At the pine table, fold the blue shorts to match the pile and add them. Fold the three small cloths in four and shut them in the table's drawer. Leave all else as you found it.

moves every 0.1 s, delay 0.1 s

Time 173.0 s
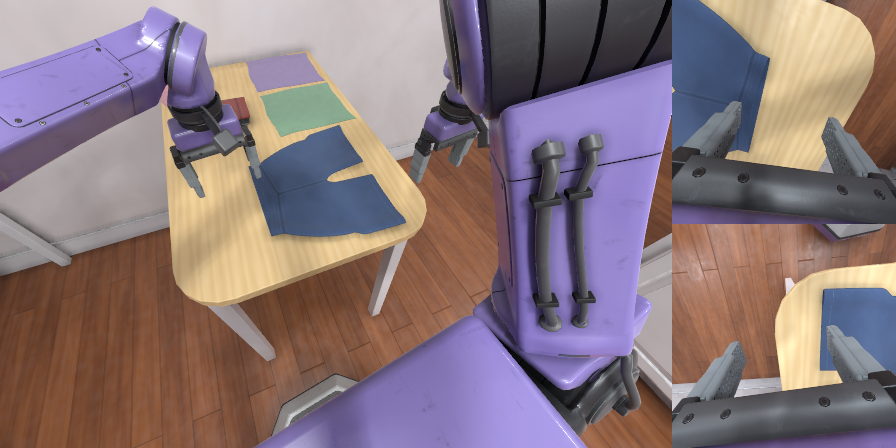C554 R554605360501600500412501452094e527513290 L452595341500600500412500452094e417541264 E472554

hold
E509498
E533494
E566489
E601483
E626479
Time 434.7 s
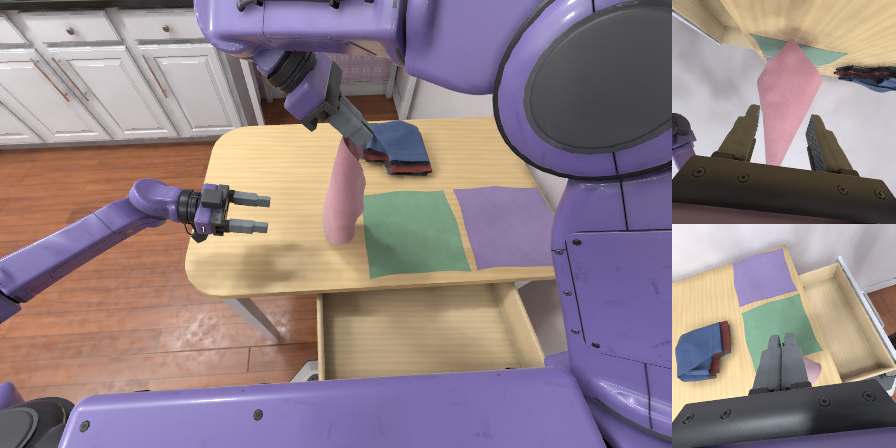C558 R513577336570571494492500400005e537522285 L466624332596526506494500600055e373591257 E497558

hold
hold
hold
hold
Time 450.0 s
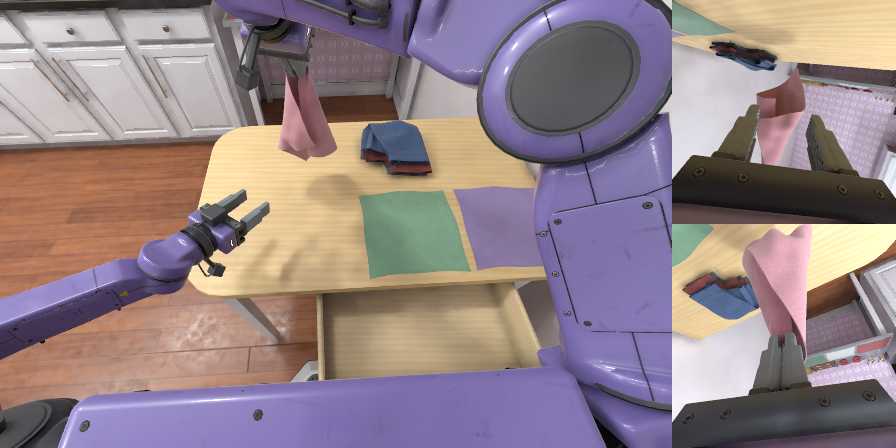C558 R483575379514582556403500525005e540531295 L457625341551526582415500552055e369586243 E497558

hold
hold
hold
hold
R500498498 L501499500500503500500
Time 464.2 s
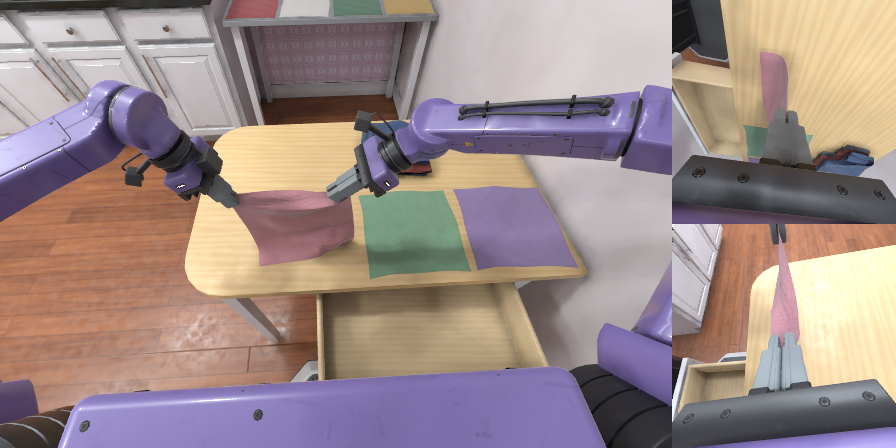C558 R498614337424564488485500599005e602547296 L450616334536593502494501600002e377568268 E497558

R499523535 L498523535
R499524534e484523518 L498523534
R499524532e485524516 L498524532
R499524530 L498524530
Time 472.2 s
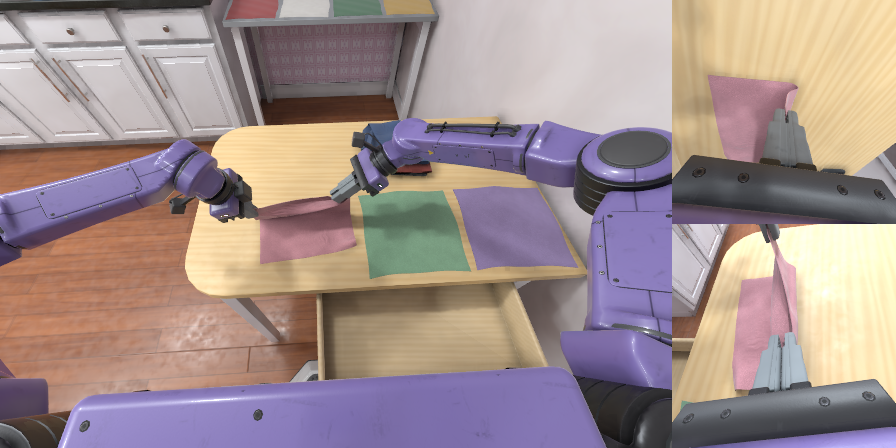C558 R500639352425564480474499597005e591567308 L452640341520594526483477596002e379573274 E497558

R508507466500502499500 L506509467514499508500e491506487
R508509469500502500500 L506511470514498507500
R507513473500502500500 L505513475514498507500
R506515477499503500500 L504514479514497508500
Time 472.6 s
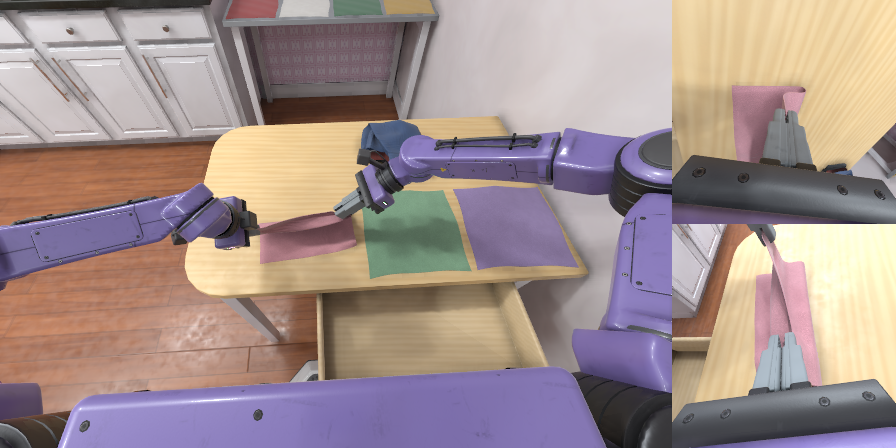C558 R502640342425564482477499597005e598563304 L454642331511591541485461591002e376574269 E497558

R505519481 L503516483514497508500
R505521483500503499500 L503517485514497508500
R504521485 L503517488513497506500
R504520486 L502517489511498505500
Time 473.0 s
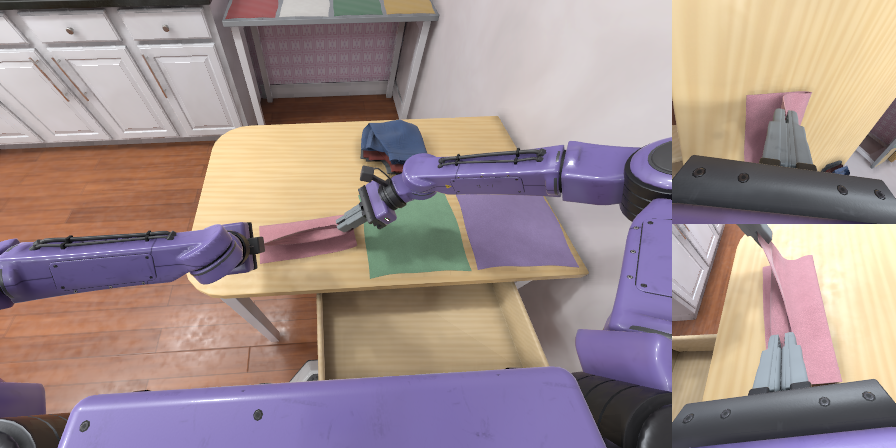C558 R503646336425564484480500598005e601565303 L455647325503584554486446583002e377577270 E497558

R503519487 L502517491510498504500e506518507
R503518489 L501517492509498504500e505521505
R502515492 L501515494508498503500e504522502
R502512494 L500511496507499503500e504518501
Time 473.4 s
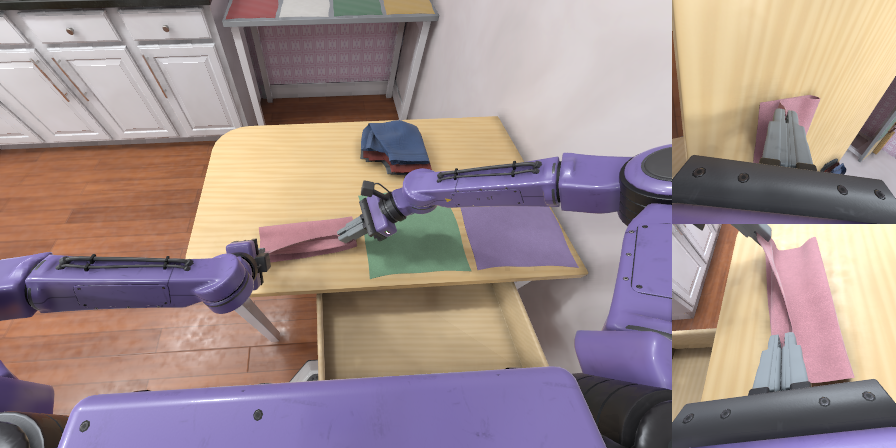C558 R504652333425564485480499598005e602567302 L456653322498577563487437577002e379582272 E497558

L500507498
R501504498
hold
hold
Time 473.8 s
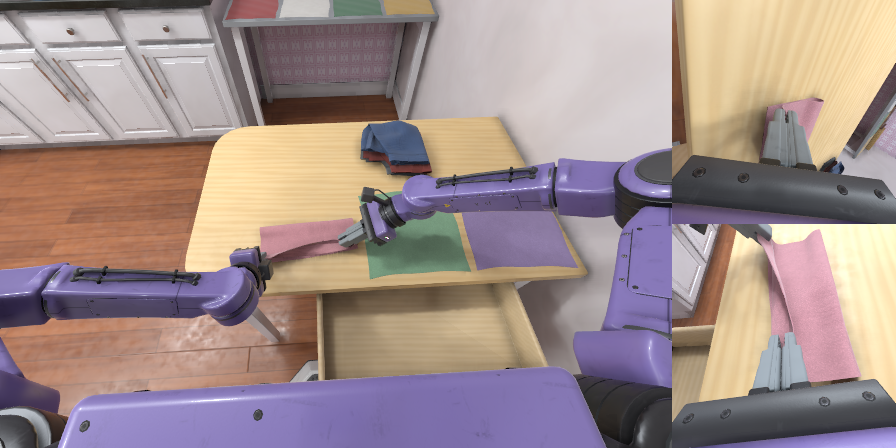C558 R504655331425564485480499598005e602569302 L456655322496574567488433573002e380587272 E497558

hold
R500497504500497498500 L498496504498500500500
R499492509501493497500e491494505 L497492509496500499500
R498486516503487494500e482487509 L496485517492501497500
R497481521504483492500e475485512 L495481523489501496500
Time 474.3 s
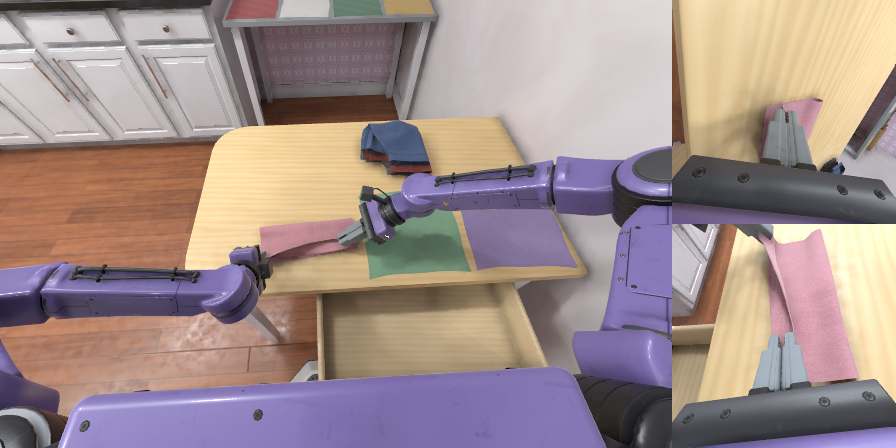C558 R504654332426565484478500598005e601569303 L456654322497575566488434574002e379586272 E497558

R497479524505480490500 L494478526488502495500
R497479525505479489500 L494478527487502494500
R498481525505479489500 L494480526487502494500
R499484524505479489500 L494482525486502494500
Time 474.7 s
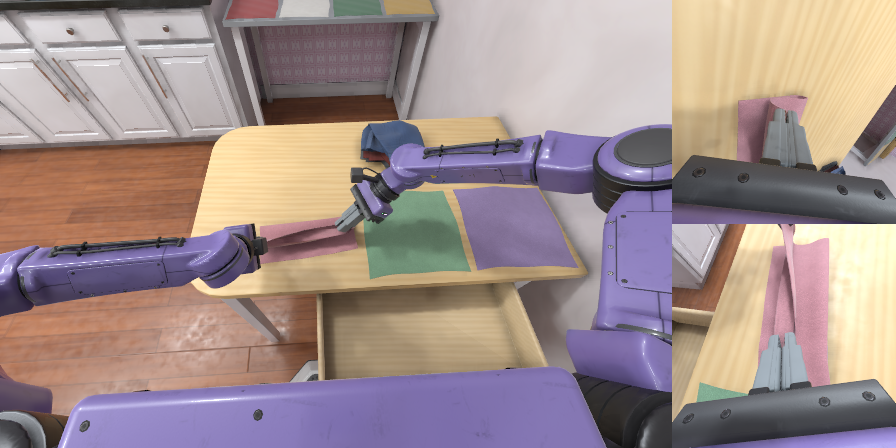C558 R503648339436572473459498591005e592564307 L455649330502583556486444582002e378581270 E497558

R500488523506479489500 L495485524486502494500
R500493523506479489500 L495489524487502494500
R501497522508479490500 L495493523488501495500
R501500522509480491500 L495496523490501496500
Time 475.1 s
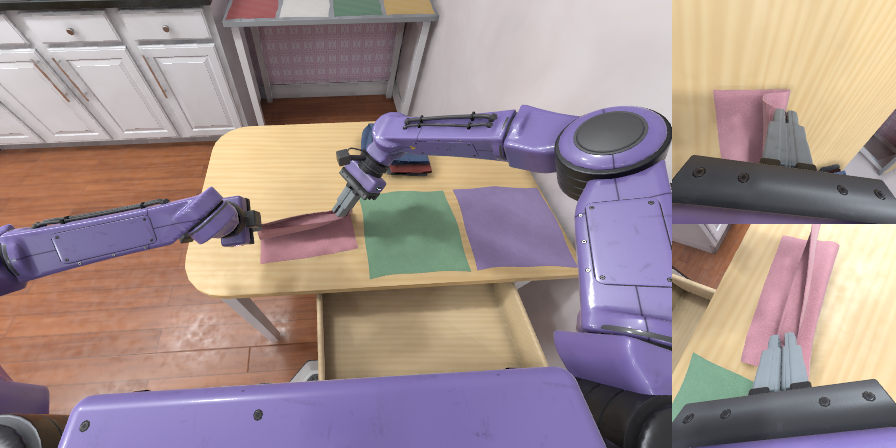C558 R502643346451580465439498580005e580562311 L453644337509590543485458590002e378578271 E497558

R502501522511480492500 L494498522491500497500
R502502521512480492500 L494498522491500497500
R503503521512479492500 L494499522491500497500
R503504521512479492500 L493499521491500497500
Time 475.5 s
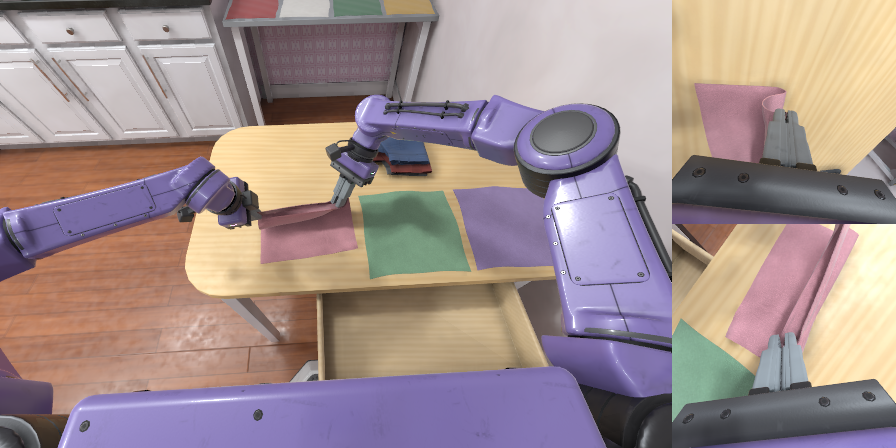C558 R501643353466587465423496564005e569563313 L452643344514593534484469594002e380577274 E497558

R503504521512479492500e475508501 L493499521492500497500
R503505521513480492500 L493499520492500498500
R504505520513480492500 L494499519492500498500
R504506520512480492500 L494499518491500498500
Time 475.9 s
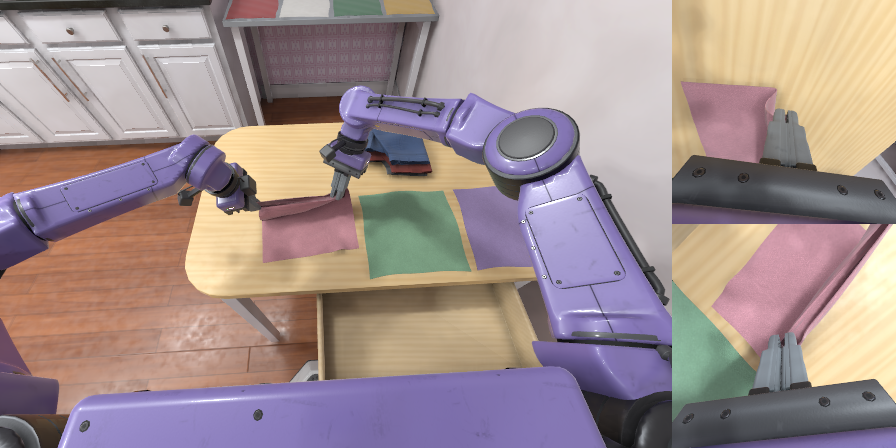C558 R501644359479593470411494545005e561565313 L451643351518595525484478596002e383577278 E497558

R504507519512479492500 L493500518491500498500
R504508519512480492500 L493500517491500498500
R505507516511483493500 L493499515493500498500
R506506513509486494500 L495499511495500499500
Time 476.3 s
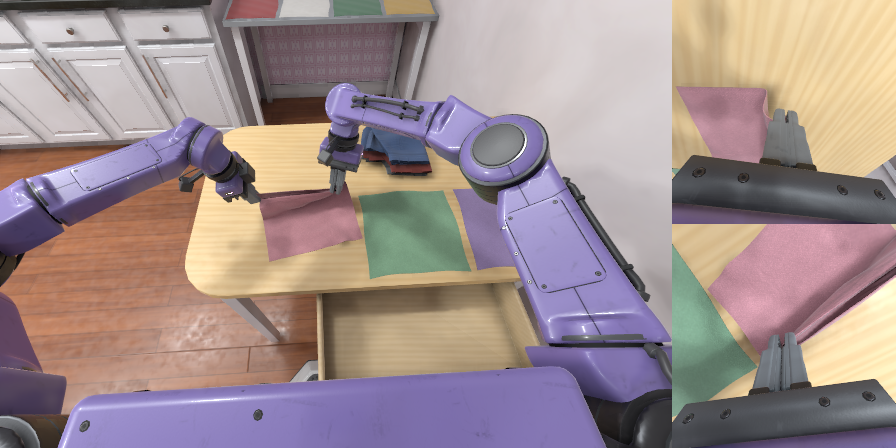C558 R500646365491597479403496524005e554567313 L450643356522596515484488598002e387577283 E497558

R506505508506491495500 L496498507497499500500
hold
L495499502499499501500
L495499501
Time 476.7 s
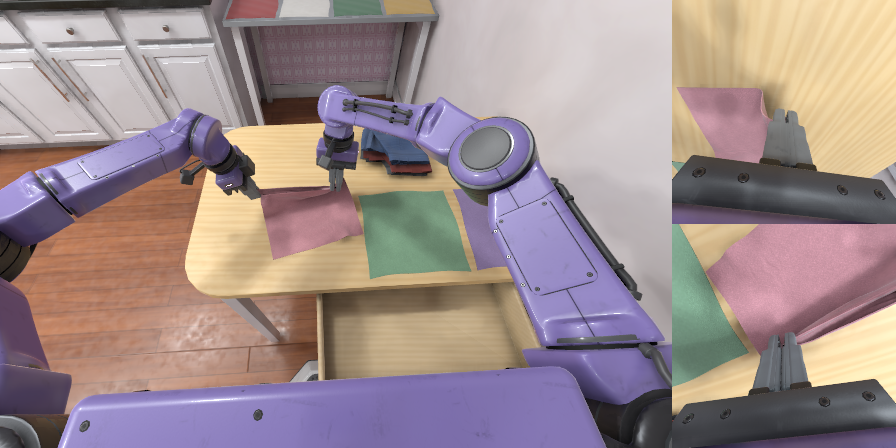C558 R500647368496599486401498512005e551567313 L450643359523597511484493598002e389578285 E497558

hold
hold
hold
R505503505504500497500 L496500503
R504504510507499497500 L495502508500499501500
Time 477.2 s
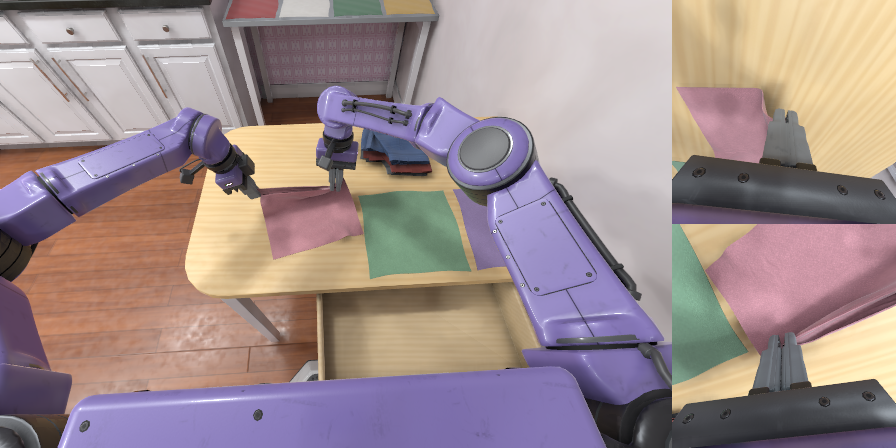C558 R500647368496599486401498511005e551567313 L450643359524597511484493598002e389578286 E497558

R502507516513498497500 L494505514501499501500
R501508522517497497500 L493507519502498501500
R499510526520497496500 L493509522
R498510528522496496500 L493510524502497502500
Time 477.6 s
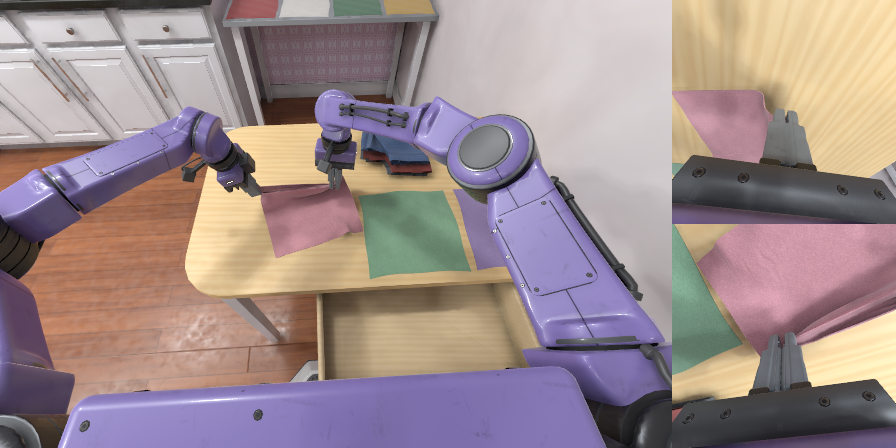C558 R499648372497600496400498510005e551566312 L449644363523597512483492598002e391578287 E497558

R497511530522496496500e493499498 L492512524502497502500
R496511530522496497500 L492513525503497502500
R495512531522497497500 L492514525503496501500
R494512531522496498500 L492516525504496502500
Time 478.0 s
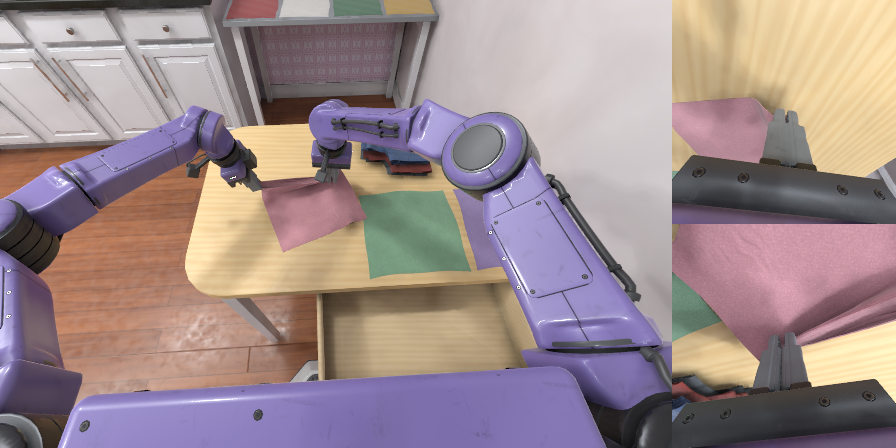C558 R497651381500598519400499505005e549565312 L448648370522596514481490598002e395580291 E497558

R493512532523496498500 L492517525504495502500
R493512531522496499500 L491518524505495502500
R493511528519496499500 L492517521504496502500
R495509522515497499500 L493514517504496501500
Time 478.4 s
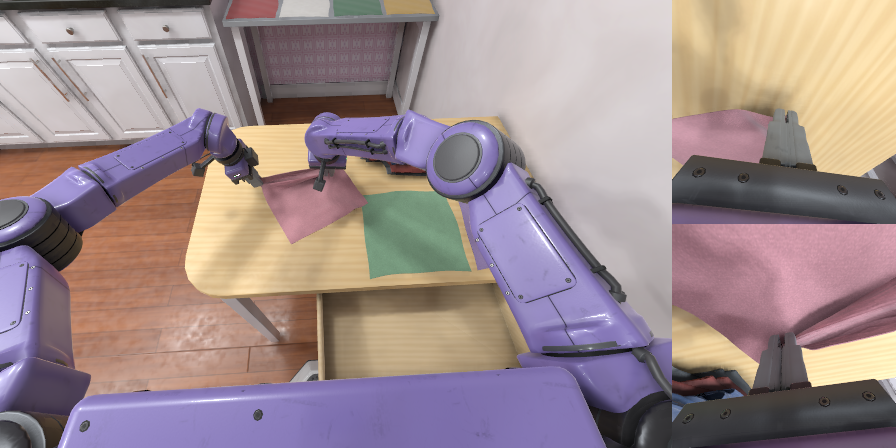C558 R494655390499591541400499500005e544566311 L446653378521596519477486596002e400583294 E497558

R497506514510498499500 L495509511
hold
hold
hold
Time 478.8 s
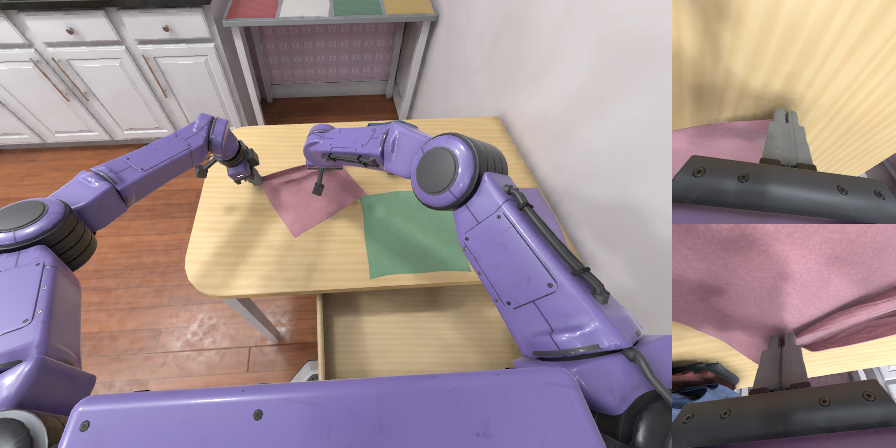C558 R492657396498585553400500497005e540569310 L445657382519596522474483595002e402585295 E497558

hold
R496500499 L493500499
R490499497 L487500497
R485499495 L482499495
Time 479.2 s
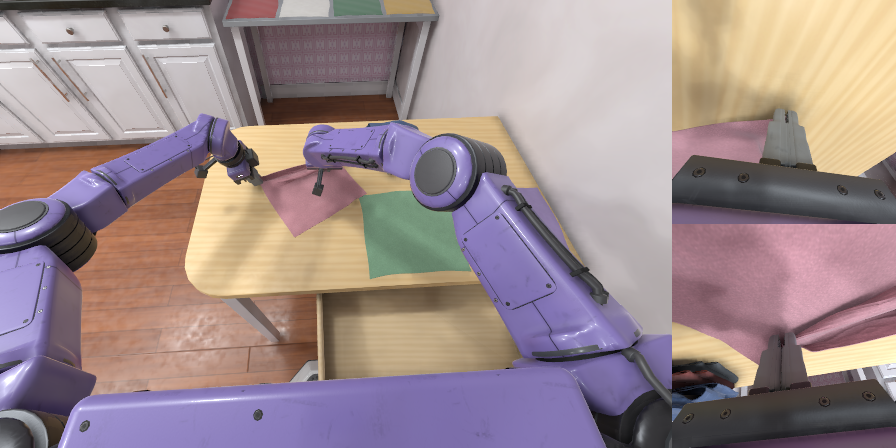C558 R492657396498585553400500497005e540569310 L444657382519595523473483595002e402585295 E497558

R484499494500500500529 L481499494500500501522
R489499495 L485499495
R493500496
L497500499
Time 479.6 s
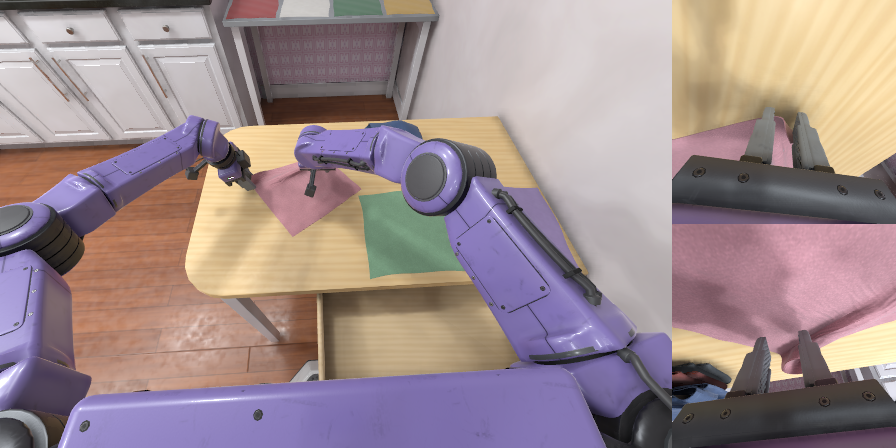C558 R487656394498585553400500497034e537570309 L439657381519596523474482595024e399585293 E497558

hold
R500499500 L500499500
R500498500 L500497500
R500497500
hold
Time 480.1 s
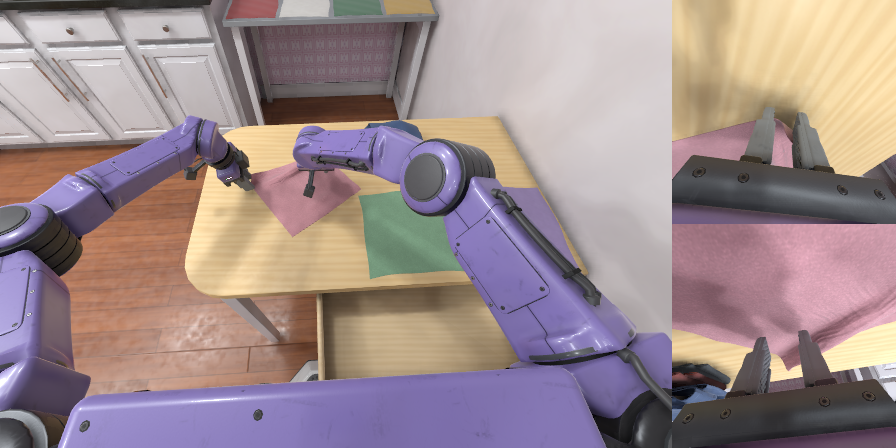C558 R487656394498585553400500497034e536570309 L438657380518596523474483595024e398585292 E497558

hold
hold
R500490500 L498491500
R500480500e505486501 L496482500500500500503
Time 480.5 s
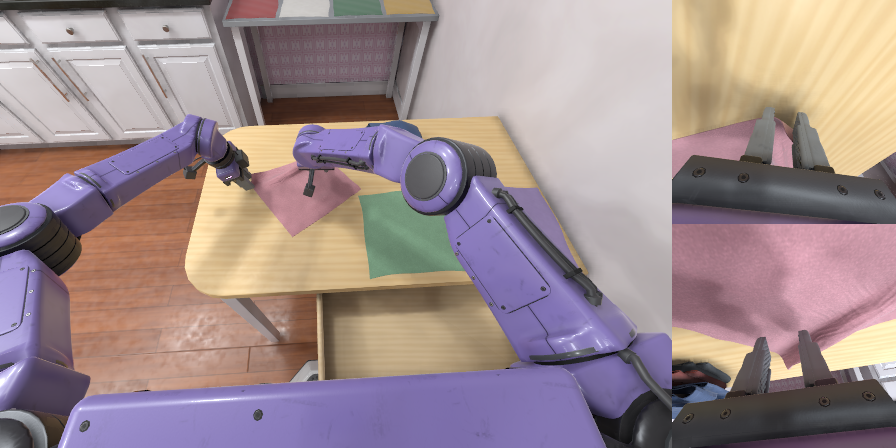C558 R487655394498585553400500497034e537569309 L438656381518596523474483595024e398584292 E497558

R500468499498499500500e511481502 L494472500499499500500
R501462498496497499504 L494467498498498501506
R504462495492493498500 L496467496495497503500
R508464493489489497504 L498470494493496505505
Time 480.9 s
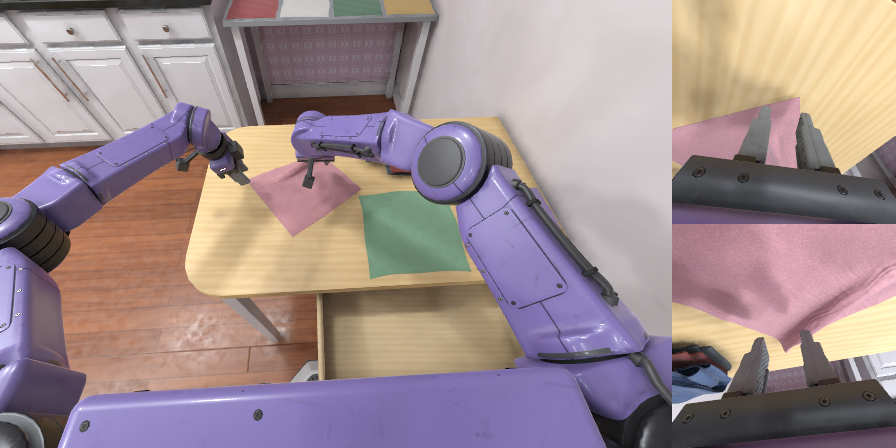C558 R487646394498586551400500496038e539564309 L437648380518596522473483595031e397581292 E497558

R514469488486487497500 L500474491491495506500
R520472485484486497503 L501477487491494507506
R527475481484486497500 L502480484491494507500
R532478478484485497503 L504482480491494507505
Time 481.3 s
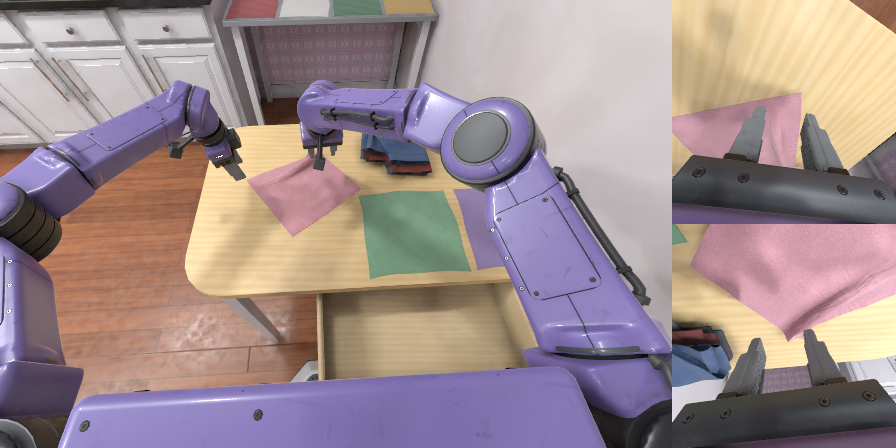C558 R491636390495592538402502482045e546559310 L436639377511598514468490594042e398575293 E497558

R538482475484485497500 L505486477491494506500
R542486473484486497500 L507489476491494506503
R540491474486488498500 L507493478492495505500
R534495478489491498500e533494499 L506495481493496505500
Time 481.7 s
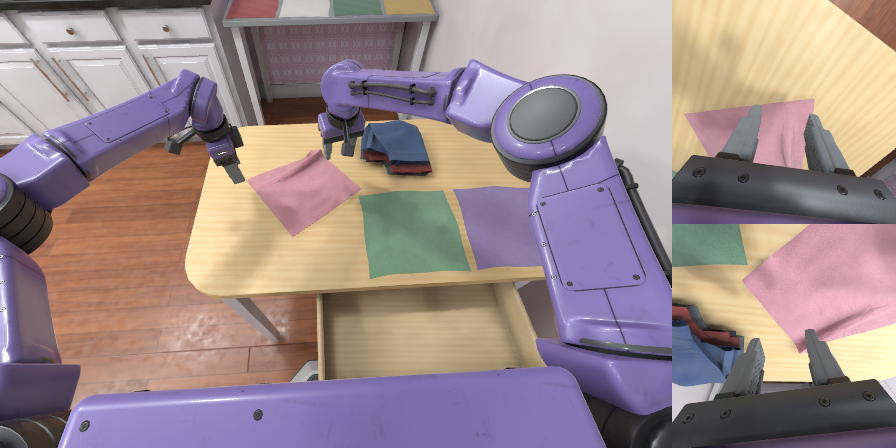C558 R503630383494598521406501467048e558553311 L438635370503600505463497593050e399570293 E497558

R522498486493494499500 L504498487
hold
R504501497
hold
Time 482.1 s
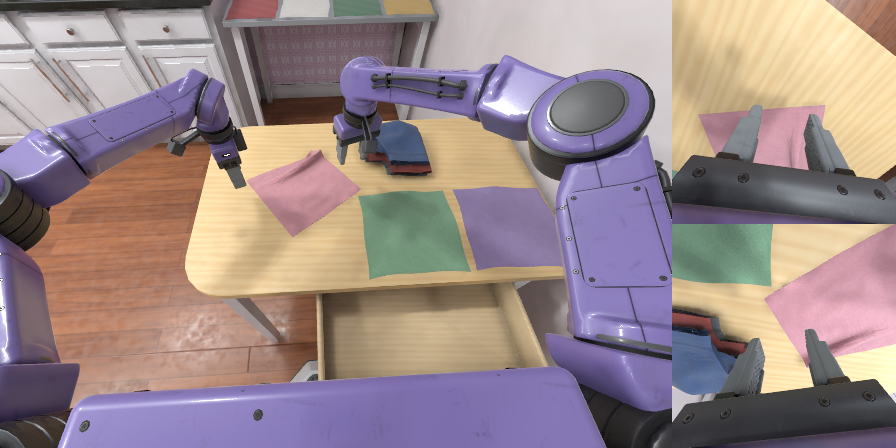C558 R510629379494599513408500460048e567552310 L439635366500600500460500592050e399569294 E497558

hold
hold
R501500500499497499500 L509504495500498500500
R500500500499494499500 L519508491500496500497
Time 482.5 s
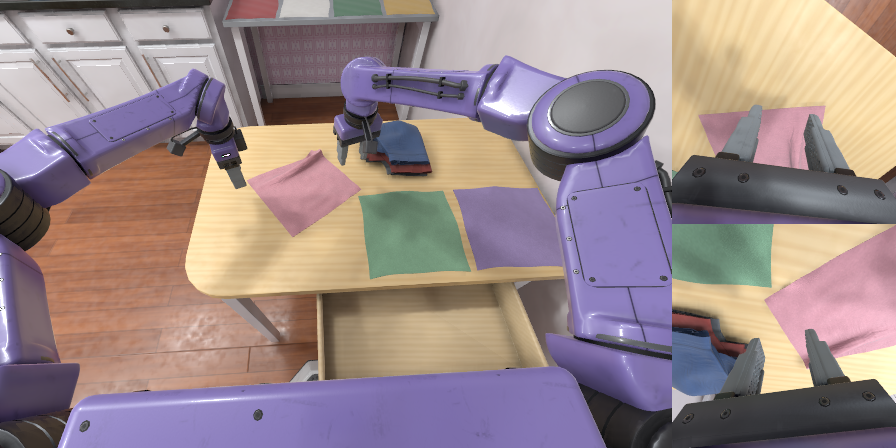C558 R510630379494599513408500460048e567552310 L440635366500600500460500592050e399569294 E497558

R500500499499490499500 L532515484500494500500
R499500499498487499500 L541520479500492500500
R499500498498485499500 L545523476500490499500
R499500498498483498497 L544523477500489499497
